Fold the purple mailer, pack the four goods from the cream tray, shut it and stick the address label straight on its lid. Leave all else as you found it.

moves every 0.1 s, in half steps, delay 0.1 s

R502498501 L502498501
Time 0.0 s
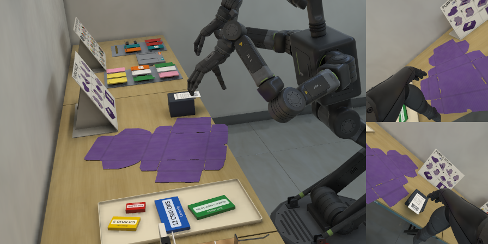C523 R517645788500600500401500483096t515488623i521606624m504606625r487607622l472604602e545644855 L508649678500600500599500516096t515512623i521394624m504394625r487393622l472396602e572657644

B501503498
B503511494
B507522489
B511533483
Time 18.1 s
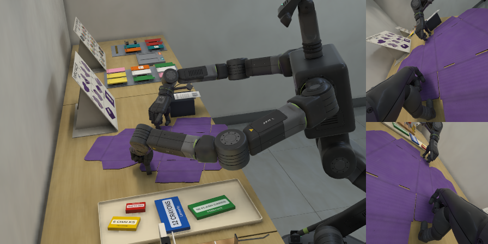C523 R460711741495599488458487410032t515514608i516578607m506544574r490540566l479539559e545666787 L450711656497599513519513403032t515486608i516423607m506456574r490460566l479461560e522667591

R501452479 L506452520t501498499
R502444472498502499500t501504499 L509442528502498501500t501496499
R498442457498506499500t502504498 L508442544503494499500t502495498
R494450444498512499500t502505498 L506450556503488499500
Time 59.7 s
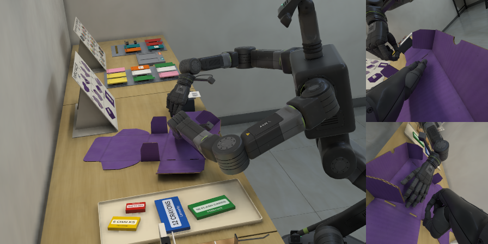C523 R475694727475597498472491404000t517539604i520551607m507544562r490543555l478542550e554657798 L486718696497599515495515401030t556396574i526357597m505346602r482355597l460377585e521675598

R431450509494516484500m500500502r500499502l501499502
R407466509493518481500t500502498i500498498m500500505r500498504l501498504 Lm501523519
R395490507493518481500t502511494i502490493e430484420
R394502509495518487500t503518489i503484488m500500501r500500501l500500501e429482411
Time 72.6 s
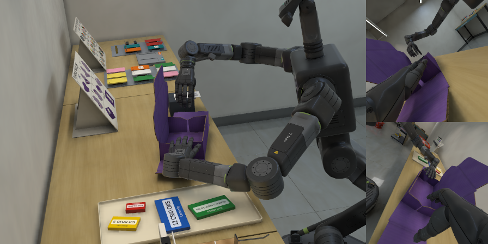C523 R491685743498599486484486402079t515501625i521594627m504597625r487598622l472595607e561655803 L485712656503583556487556418030t556396574i527357597m504347602r482355597l460378585e543683571

R501522521500494500500t500510500i500495499m500488500r500488500l500492503e506502505
R499522515t500510500i500494499m500488500r500488500l500491502
R498522513500496500500t500511499i500491499m500488500r500488500l500492501
R497524505t500503500i500490500m500494500r500490500l500494500 Ll500504505
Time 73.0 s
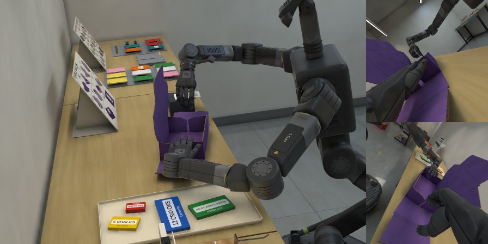C523 R492689746498599486488486402055t515513624i521585625m504582625r487583622l473584609e562656804 L485712656503583556487556418030t556396574i527357597m504347602r482355597l460378585e543683571

R499526502t500502500i500495500m500495500r500495500l500496500
R498526495500498500500t500502500i500495500m500497500r500497500l500497500
R498528490i500496500m500497500 Ll499504505
R497526488t500500499i500499500m500499500 Li499514513l499504504
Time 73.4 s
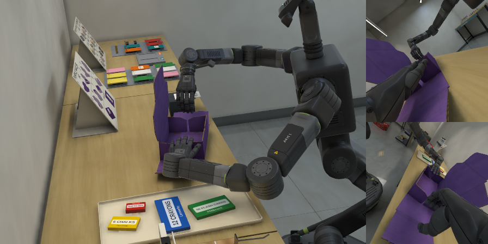C523 R491695745499599486489486402049t515515624i521579625m504578625r487579622l472581609e562658804 L485712656503583556487556418030t556396574i527357597m504347602r482355597l460376584e543683571

R496518485t501509499i500494500m500496500
R497510483t500501500i500499500m500499500 Ll499506506
R498506481t500508499i500495499m500498499 Li499514513l499506507
R496502480t500497501i500501500m500502500 Ll499505505
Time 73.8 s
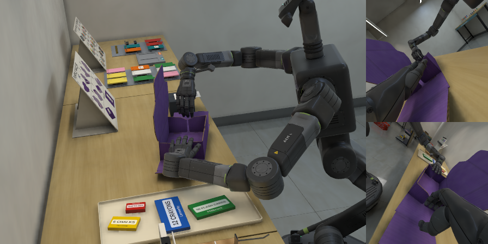C523 R491697742498599486489486402041t515520624i521575625m504576625r487579622l472581609e561659803 L485712656502583556487556418029t556396574i527358598m504347602r482355597l460377585e543683571

R496500480 Li499513512l499506506
R496500485 Ll499505504
R498500490t500498500i500501500 Li500512512l499506506
Ll499505504
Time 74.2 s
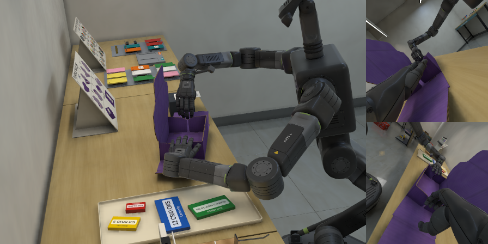C523 R491697740498599486489486402046t515516625i521577625m504578625r487579622l472581609e560660802 L485712656502583556486556418029t556396574i526358598m504347602r482355597l460377585e543683571

Li500511512l499505504
Li500511511l499505503
R496500498 L502534496i500511511l498504502
R497500492 Li500514514l499503501
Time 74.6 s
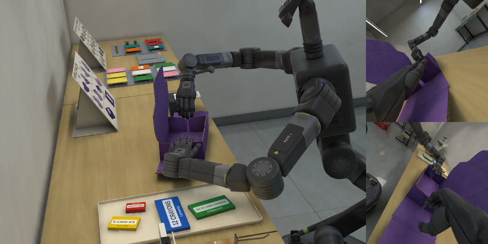C523 R491697739498599486489486402047t515516625i521577625m504578625r487579622l472581609e560660802 L485712656503583556487556418031t556396574i527354594m504347602r482355597l459379586e543683571

R496500485 L502534496488500497500l499504502
R497498479 Ll500502501
R498496486 Li499515515
R504490515496504500500 Li499515515l501501502
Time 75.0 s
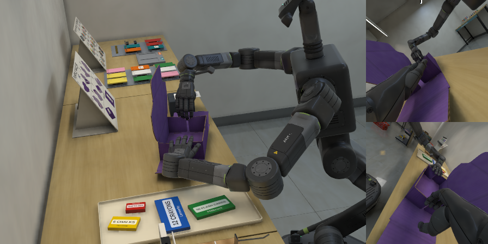C523 R491696737498599486489486402045t515516625i521575625m504578625r487579622l472581609e559660801 L485712656504583556487556418031t556396574i527354594m504347602r482355597l459379585e542683572

R511482543488508501500i500504500e540494528 Li499515515l501500501
R523472555485520504500 Li499516515l501502503
R529466547485530504500i500501500 Li498516515l501502503
R534466536483536503500 Li498515514
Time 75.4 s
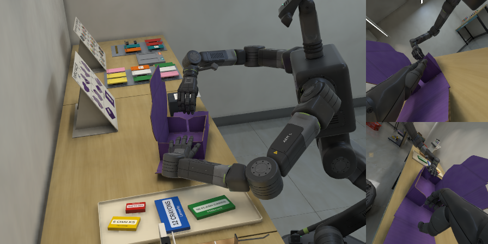C523 R494691745494597478477477405047t515516625i521578625m504578625r487579622l472581609e570658808 L485712656504583556487556418031t556396574i528355595m504347602r482355597l459378585e542683572

R535472528483538503500i500499500 Li498515513l501502504
R542484522484538506500 Li499513512l502502503
R545494517488538507500 Li499512511
R550502515488538506500 Li499512511l500503504
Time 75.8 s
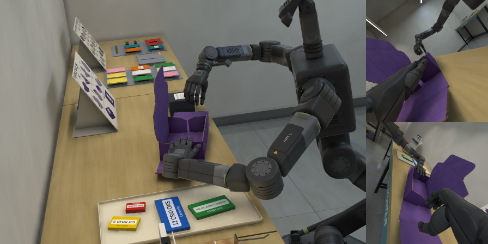C523 R502688750483594471455466417047t515516624i521578625m504578625r487579622l472581609e589656815 L485712656503583556487556418030t556396574i527356596m504347602r482355597l461376584e542683572

R549504514490538506500 L502528496i499513511
R538506514490538506500
R526514510490538506500
R511538510494530504500 Li500511511l499506506
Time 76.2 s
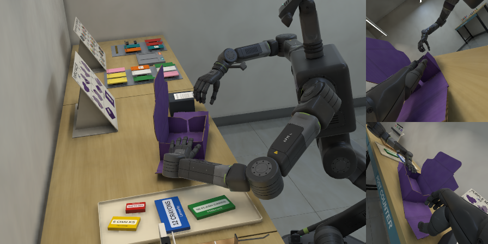C523 R510689753470591470435458437047t515516624i521578625m504578625r487579622l472581609e606651818 L485713656503583555487555418029t556396574i526359597m504347602r482355597l461375583e542683572

R500558509497522501500 Li500509510
R495566506501514498500 Li500510511
R495556502 Ll499505506
R494542499 Li500512513
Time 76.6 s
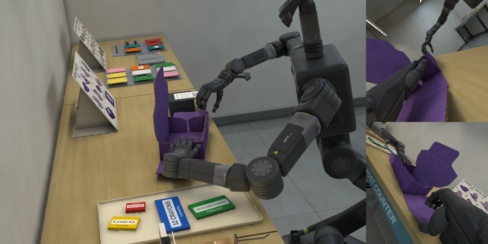C523 R510701754468591473430458443047t515516624i521578625m504578625r487579622l472581609e608652818 L485713656503583555487555418030t556396574i526357596m504347602r482355597l460376583e542683571

R495532497500500500500 Li500513513
R495520497 Li501512513l499507507
hold
Ll499507507
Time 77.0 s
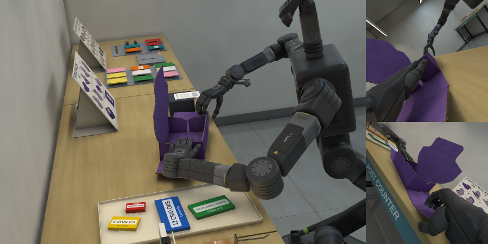C523 R509705754467591473430458443047t515516624i521578625m504578625r487579622l472581609e607653818 L485712656503583556487555418030t556396574i526356596m504347602r482355597l460377585e542683571

hold
hold
R488498497
R474500494 Li501513514l500506506
R461500493
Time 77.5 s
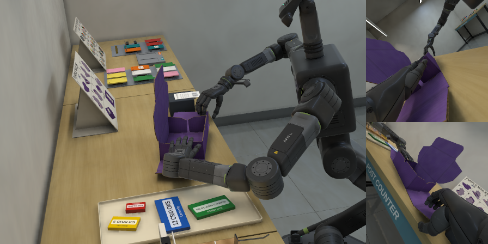C523 R508704754468591473430458443047t515516624i521578625m504578625r487579622l472581609e605654818 L485712656503583556487555418030t556396574i526355595m504347602r482355597l460378585e542683571

R458500491 Li501513514
R464488492500496500500 Ll500504505
R480470491500492500500 Li501514515
R489448486500484500500e485492499 Li501515515
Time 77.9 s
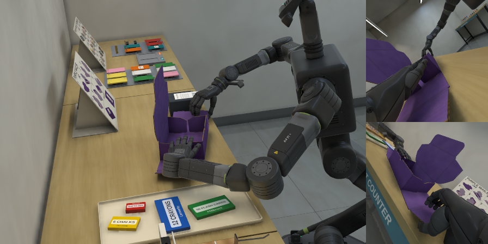C523 R502702752469591472431458441048t516514625i521578625m504578625r487579622l472581609e599657817 L485712656503583556487556418031t556396574i527354595m504347602r482355597l460378586e542683571

R492434480500476500500t499502500e479490499
R488428470500470500500 Ll499504504
R487428458500464500500t499503500 Li500513512
R483436448500460500500t499503500 Li500514513
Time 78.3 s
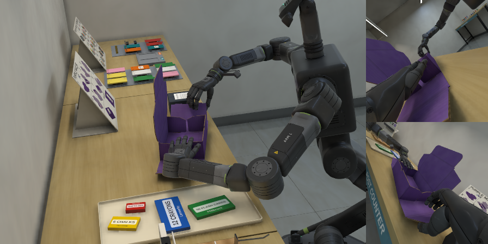C523 R500691748473591467442458431049t515514625i521578625m504578625r487579622l472581609e593656816 L485712656503583556487556418030t556396574i527356596m504347602r482355597l460378586e542683571

R482446440500458500500 Li500515513
R480462431500460500500
R477476418500460500500t500504499 Li500515513
R478492407500464500500t500504499e405512457 Li500515513
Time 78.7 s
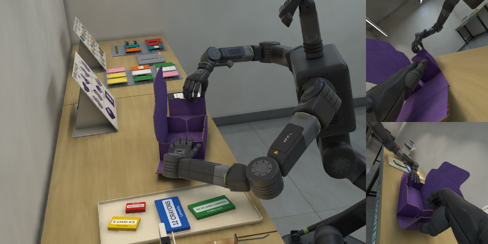C523 R498681736483591461463458417048t515514625i521578625m504578625r487579622l472581609e576659811 L485712656503583556487556418029t556396574i527359598m504347602r482355597l460377585e542683572

R479506404500472500500t500504499
R487492447500484500500
R500462513497494501500 Li501513513
R509448575495504502500
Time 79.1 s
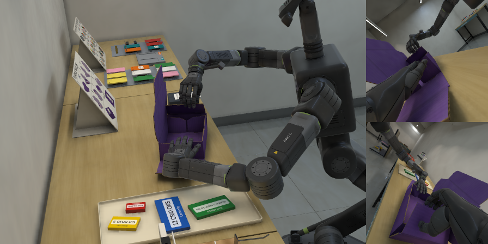C523 R495677724490591459478457412045t515518624i521578625m504578625r487579622l472581609e566659806 L485712656503583556487556418029t556396574i527359598m504347602r482355597l460377585e542683572

R516460605493508501500t500500501
R518484615496510500500e572490534 Li500513513
R519498618496512500500t500499501e571484532
R522512612498514499500t500499500
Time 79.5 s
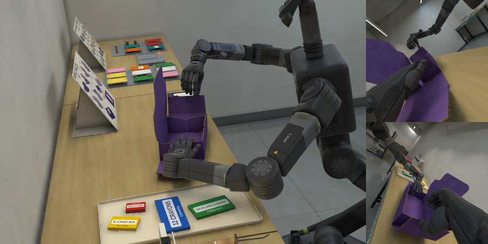C523 R498672742487589456474454415045t515517624i521578625m504578625r487579622l472581609e579657812 L485712656503583556487556418030t556396574i527356597m504347602r482355597l460377585e542683572

R523524610498516499500
R523540591497516501500 Li501514514
R520556569497516501500
R515556543498514499500
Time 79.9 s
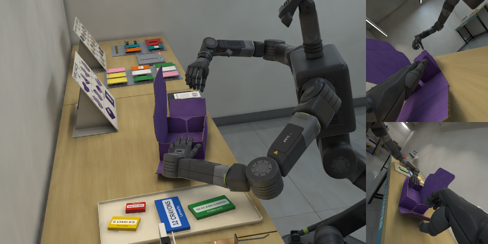C523 R503680764481588456464452420046t515516624i521578625m504578625r487579622l472581609e593656816 L485712656503583556487556418030t556396574i527356596m504347602r482355597l460377585e542683571

R509542527500510500500 Ll499505505
R505522513
hold
Li501515514
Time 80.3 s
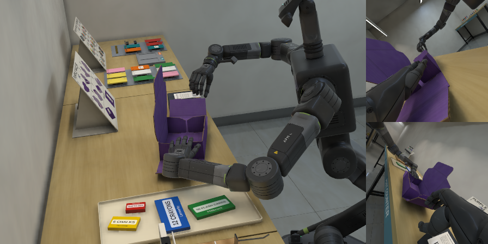C523 R505685768478587457461452422046t515516624i521578625m504578625r487579622l472581609e598656817 L485712656503583556487556418030t556396574i526357597m504347602r482355597l460377585e542683572

hold
Li501515514
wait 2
R495500496
Li501513513
hold
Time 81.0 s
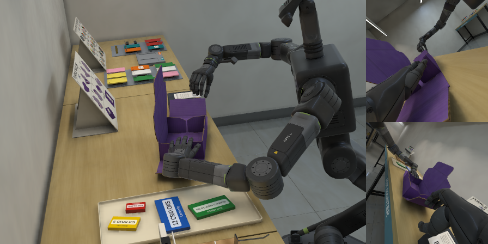C523 R505685768478588457461452422046t515516624i521578625m504578625r487579622l472581609e597656817 L485712656503583556487556418030t556396574i527356596m504347602r482355597l460377585e542683572

hold
R497504496
R487532490497498501500 Ll500504504
R476558475496492500500
R464552450495484502500
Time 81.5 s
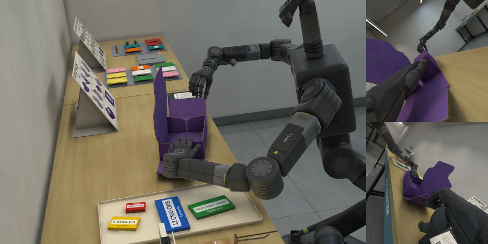C523 R503691766479587455463450422046t515516624i521578625m504578625r487579622l472581609e595659816 L485712656503583556487556418030t556396574i527356596m504347602r482355597l460378585e542683572

R458522425495476502500e426532478
R455492414495472502500 Li501515514
R451476417495470502500 Li501515514l499504504
R448470422492470503500
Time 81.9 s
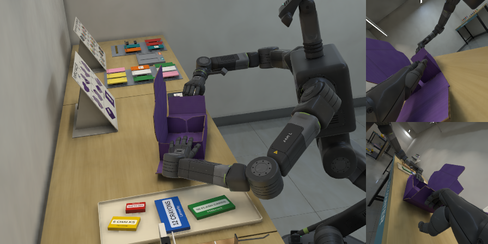C523 R494691749488584447480446418046t515516624i521578625m504578625r487579622l472581609e578665811 L485712656503583556487556418030t556396574i527357597m504347602r482355597l460378585e542683572

R450472423490470502500
R460482430496478500500e422504454
R471494440503488499500e447496468 Ll499505505
R480504448507496499500
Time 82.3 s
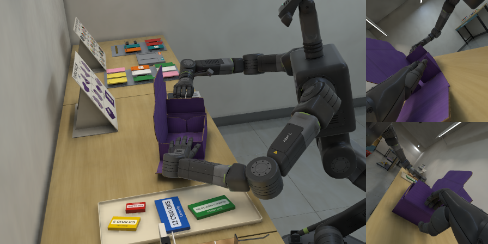C523 R487688737495583444491444418046t515516624i521576625m504578625r487579622l472581609e562667802 L485712656503583556487556418030t556396574i527357597m504347602r482355597l460378585e542683572

R483512452507500499500 Ll499504504
R481514456508500502500i500502501
R480518457506500501500
R482520458507500499500i500504501 Li501513513
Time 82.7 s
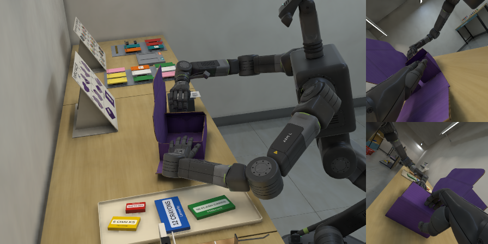C523 R484690729495585447492447415045t515516624i521577626m504577625r487579622l472581609e557667798 L485712656503583556487556418029t556396574i527357597m504347602r482355597l460378585e542683572

R487522463
R491514476504500500500i500500499
hold
R499504497 Ll500504505
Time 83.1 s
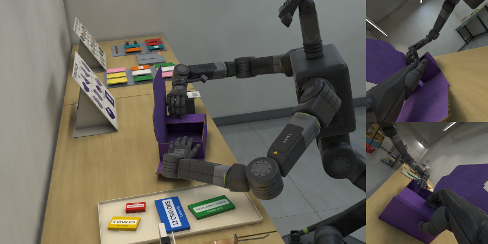C523 R482692724496586450492449414047t515516624i521578625m504578625r487579622l472581609e554668795 L485712656503583556487556418030t556396574i527356596m504347602r482355597l460377585e542683572

Rm500500501 Li500515515
Ll500505506
Rt501500500
hold
R499506497510500498500i500495500r500495500l500495500 Li500515514
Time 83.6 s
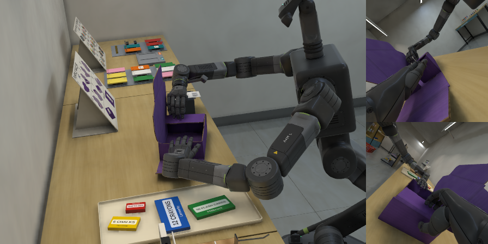C523 R482692723495586450492450414047t515516624i521578625m504578625r487579622l472581609e554668795 L485712656503583556487556418030t556396574i527356596m504347602r482355597l460377585e542683572

R499512493524500496500e490472498
R500518491535500497500r500495500l500495500e485462495
R501524494539500497500t500508499m500497499r500497500l500497500e482462491
R500532496539500497500e481470489
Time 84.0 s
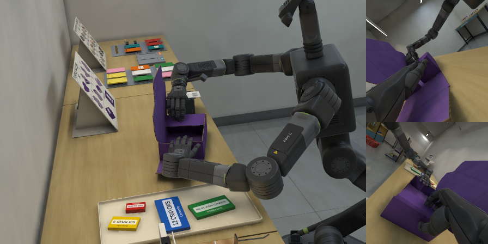C523 R482694723497593464491464407045t515516624i521574625m504578626r487573622l472575609e551662794 L485712656503583556487556418029t556396574i527357598m504347602r482355597l460377585e542683572

R499534497537502496500e480472486
R498534499536502495500t500505500i500497500m500498500r500499500l500498500 Ll500505505
R499530502533500496500i500496500m500498500r500498500
R500524504523500498500i500496500m500498500l500498500
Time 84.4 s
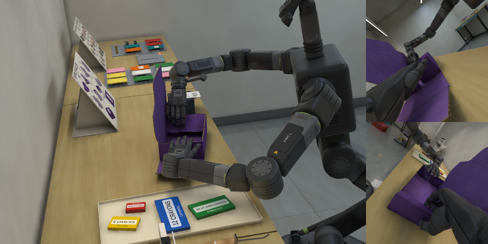C523 R482700723499599488490488401037t515522624i521573625m504575625r487572622l472573609e547657791 L485712656503583556487556418029t556396574i527357597m504347602r482355597l460377585e542683572

R500514504512500499500t500504500i500496500m500497500l500497500 Li500513513
R500506509i500496499m500497500r500498500
R500504509498500499500t500505499i500497500m500497500r500499500l500497500 Li500513513
R499502511496500500500t500506499i500496500m500497500l500497500
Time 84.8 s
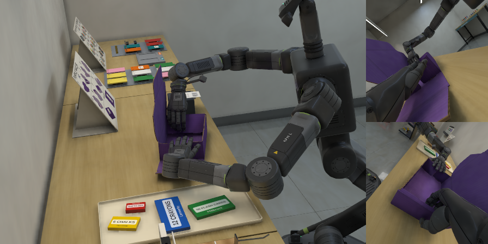C523 R482703725500600496490496401030t515526624i521570625m504572625r487570622l472570609e547656791 L485712656503583556487556418030t556396574i527356596m504347602r482355597l460377585e543683572

R500500509495500502500t500506499i500495500m500497500r500499500
R500498509493500501500t500506499i500494499m500496500l500498500
R500496509491500500500t500506498i500493498m500496499l500498500 Li500515514
R498496508488500501500t501507498i500492498m500495499r500498500l500497500
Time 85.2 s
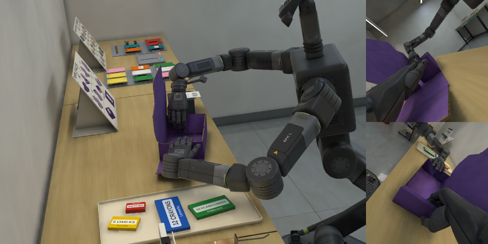C523 R482703726500600492490492401021t516533623i521568625m504569625r487569622l472567609e548658792 L485712656503583556487556418030t556396574i527356596m504347602r482355597l460377585e543683572

R499496506488500501500t501507498 Li500515514
R500496504486500502500i500493499m500496499
R500496504486500502500t500507498i499492498m500496499r500498500l501498500 Li500514514
R500498504488500501500t500508498i499491498m500495499
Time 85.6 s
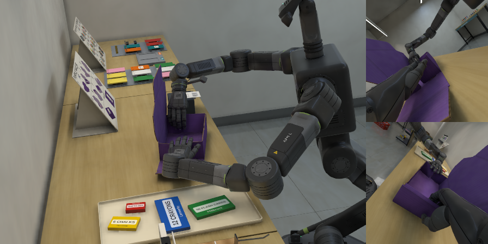C523 R482703727498599483491483402015t516536622i521566625m504567625r487568622l472566609e550661794 L485712656503583556487556418029t556396574i527357597m504347602r482355597l460377585e543683572

Rt501509498i499490498r500498499 Li500514514
Rt501510497i500490497m500495498r500497499l501497499
R499496502498502499500t501512496i500488497m500494498
Rt501513495m500493498r500498500l500497499
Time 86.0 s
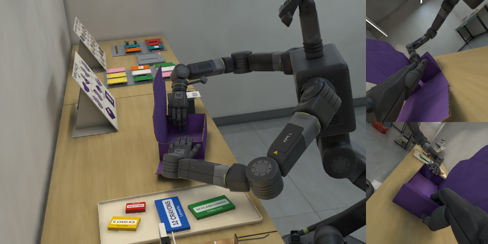C523 R483703727499598480491480403012t516537622i521564625m504565625r487566621l472565609e551661794 L485712656503583556487556418030t556396574i527356596m504347602r482355597l460377585e543683572

Rt502514495i500488496l500498500 Ll500504505
R499498502t501512496i500490497m500495498
R498500499508500502500t500504499i500497499m500498499r500499500l500499500
R498502495518500500500t500499500i500501500m500501500r500501500l500501500
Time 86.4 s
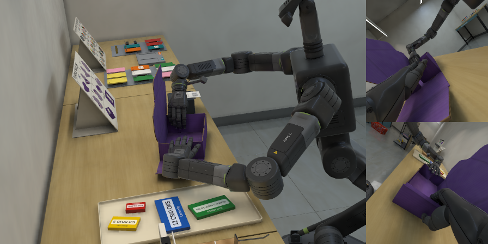C523 R483703727499598480490480403011t515538622i521563625m504564625r487565621l472565610e551661794 L485712656503583556487556418030t556396574i527356596m504347602r482355597l460376584e542683572

R499502493523500498500t500498500i500502500m500502500r500502500
R498504495523500498500l500502500e482472487
R499506497516500499500 Li500516514l499505505
hold
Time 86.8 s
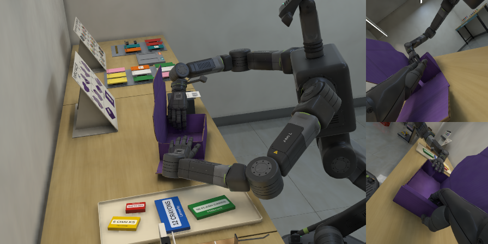C523 R482703726500600496490496401017t515535622i521567626m504567625r487567621l472567609e548656791 L485712656503583556487556418030t556396574i527356597m504347602r482355597l460377585e542683572

Ri499499500 Li500516514
Rr500499500 Li500516514l500505505
hold
Rt500505499i500493498m500497499r500495500l500496500
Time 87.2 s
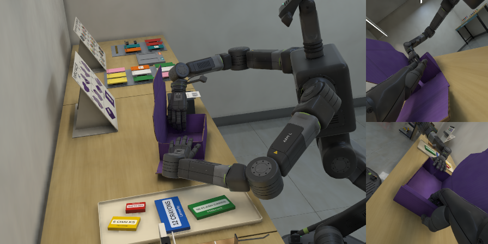C523 R482703726499600496490496401017t515535622i521567626m504567625r487567622l472567609e548656791 L485712656503583556487556418029t556396574i527359598m504347602r482355597l460377585e542683572

Rt502518494i500486496m501493498r500494500
Rt504530486i500480493m501490496r501495499 Li500515514
Rr501494498
Rt503528486m500492497r501494498l500498500
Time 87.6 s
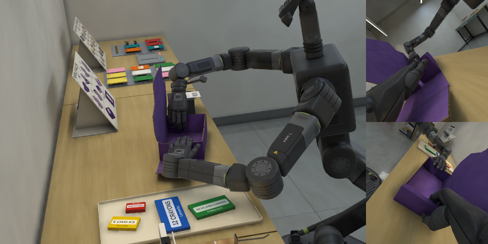C523 R482704727500600496490496401008t516539621i522562625m504563624r488563621l472563609e548656792 L485712656503583556487556418029t556396574i527358597m504347602r482355597l460378585e542683572

Ri498483494r500495498 Li500514514
R500498496496500500500t503526487 Li500514513l500504504
R499496497487500500500l501497499 Li500514513
R500494500479500501500
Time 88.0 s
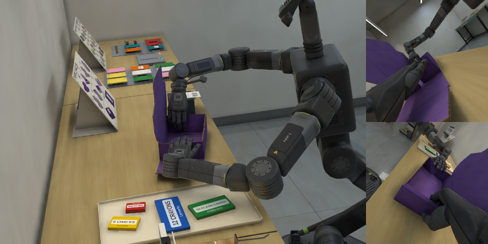C523 R483704727500600493490493401008t515539622i520561625m504562624r487563621l472562610e548657792 L485712656503583556487556418029t556396574i527357597m504347602r482355597l460378585e542683572

R499492502474500503500 Ll500504505
R499492502479502503500 Li500514514l500504504
R498494499486502502500 Ll500504505
Li499514514
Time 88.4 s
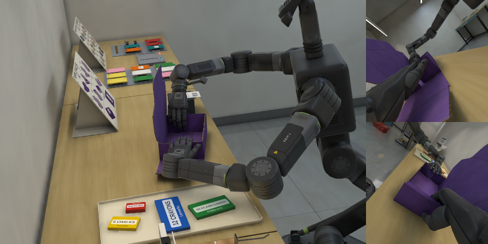C523 R483703727499598480491480402007t515540621i520562625m504563624r487563621l472564609e551661794 L485712656503583556487556418030t556396574i527356596m504347602r482355597l460377585e542683572

hold
hold
R502496492501504516500t503522490i500485494m500494498r500496499l501497499 Ll500504504
R504496491505508531500t502515494i500489496m500496499r500497499 Ll500505505
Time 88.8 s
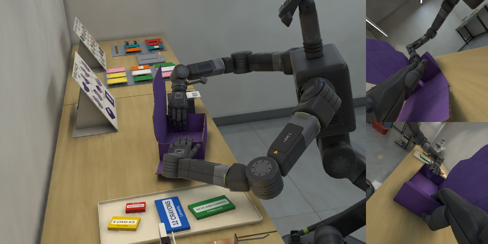C523 R483703727493598481491481402007t515540621i521562625m504563625r487563621l472564609e552661794 L485712656503583556487556418030t556396574i527356596m504347602r482355597l460377585e542683572

R507496490505510540500t502509497i500493497m500498499
R508500493505510540500t501505499i500495499m500499500l501498500e544494539
R508502493505508540500t501504499i500498499m500501500r501498500l500499500
R507502494505508540500t501503499i500499500r501500500 Li500516515
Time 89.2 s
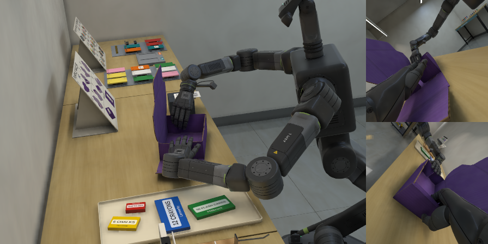C523 R483703726469594486490483402011t515536623i521561625m504563625r487563621l473563609e559660801 L485712656503583556487556418030t556396574i526356596m504347602r482355597l460377585e542683572

R506504496504508542500t501503499i500501500
R506506496503508541500t500503500r500499500 Li500516515
R505508498503508539500t500502500r499499500
R505510498502506537500
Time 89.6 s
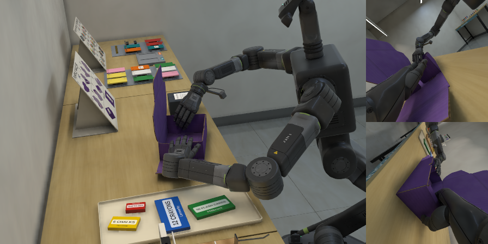C523 R483703726444582491490483402014t515534624i521563625m504564625r488563622l472563609e567661806 L485712656503583556487556418029t556396574i526357597m504347602r482355597l460377585e542683571

R504516497501502525500t501502499
R501522498
R498524499
R500530500t502502500i500501500
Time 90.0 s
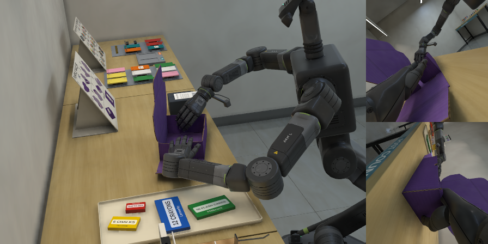C523 R483705726435575492491481402016t514532624i521563625m504564625r487563622l472563609e570663807 L485712656503583556487556418029t556396574i526357597m504347602r482355597l460378585e542683572

R499536502 Li501514514
R499540502503500499500t501502500i500499500e499508497 Ll500503504
R498544504e499508497 Li501514514
R498546504
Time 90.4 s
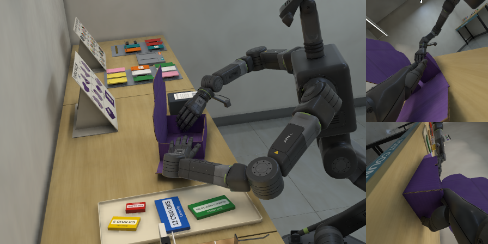C523 R484705725436577492490481402018t513531624i521563625m504564625r487563622l472563609e569662807 L485712656503583556488556418030t556396574i526356596m504347602r482355597l460377585e542683572

R497546505 Ll501503503
Rm500501500
hold
R496502500500500500500 L496502500500500500500i501516515l501504504
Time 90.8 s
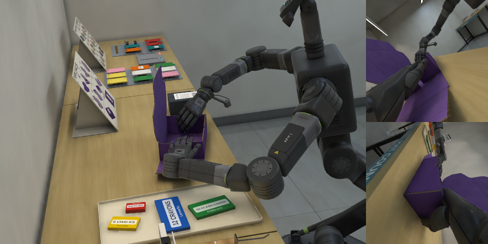C523 R484706725437578492490481402018t513530624i521562625m504564625r487563622l472563609e568662807 L485712656503583556488556418030t556396574i526355596m504347602r482355597l460377585e542683572

hold
Li501515513
Li499511509
R499504502 Li498510508l500501501
